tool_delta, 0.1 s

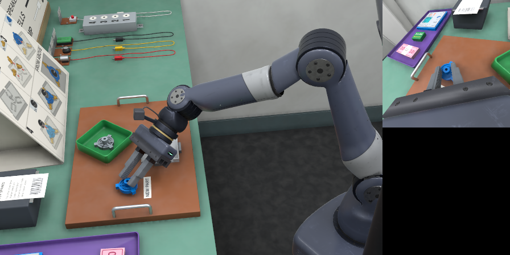R -189 879 852, -63 57 -53, -64 1 77, 25. Base. Camera 934, -3 65 76, 100 5 0

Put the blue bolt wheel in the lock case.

R500500500500500500483 B500500500
